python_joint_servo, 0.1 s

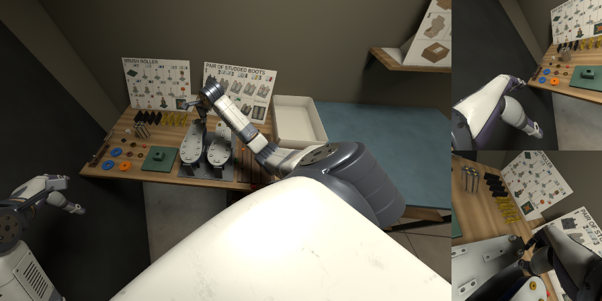R joints 27 25 -8 97 16 -85 19, 617 -319 155, 0 -1 -100, 98 -18 0, 13, tips 15 27 125, 15 66 125, 6 44 73, -10 40 65, -22 39 59. L joints 19 18 -10 135 12 -102 28, 497 198 253, 18 -9 -98, -98 -8 -18, 96, tips 15 12 123, 21 -106 124, 4 -106 125, -13 -107 122, -28 -104 102. Torso joints 818. Base. Head -40 54. Camera 107 -46 672, 45 -37 -81, -64 -77 0
right.servo_j([0.476, 0.430, -0.143, 1.701, 0.285, -1.491, 0.330])
right.gripper.move(0.013)
right.move_thumb(0.015, 0.027, 0.125)
right.move_index(0.015, 0.066, 0.125)
right.move_middle(0.006, 0.044, 0.073)
right.move_ring(-0.010, 0.040, 0.065)
right.move_little(-0.022, 0.039, 0.059)
left.servo_j([0.326, 0.316, -0.175, 2.352, 0.212, -1.780, 0.480])
left.gripper.move(0.096)
left.move_thumb(0.015, 0.012, 0.123)
left.move_index(0.021, -0.106, 0.124)
left.move_middle(0.004, -0.106, 0.125)
left.move_ring(-0.013, -0.107, 0.122)
left.move_little(-0.028, -0.104, 0.102)
torso.move(0.818)
base.move(0.000, 0.000, 0.000)
head.move(-0.689, 0.948)

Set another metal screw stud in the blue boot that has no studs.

right.servo_j([0.384, 0.455, -0.119, 1.889, 0.189, -1.637, 0.450])
right.gripper.move(0.012)
right.move_thumb(0.014, 0.027, 0.125)
right.move_index(0.016, 0.066, 0.125)
right.move_middle(0.006, 0.043, 0.074)
right.move_ring(-0.010, 0.040, 0.066)
right.move_little(-0.021, 0.039, 0.059)
left.servo_j([0.326, 0.316, -0.176, 2.354, 0.211, -1.782, 0.481])
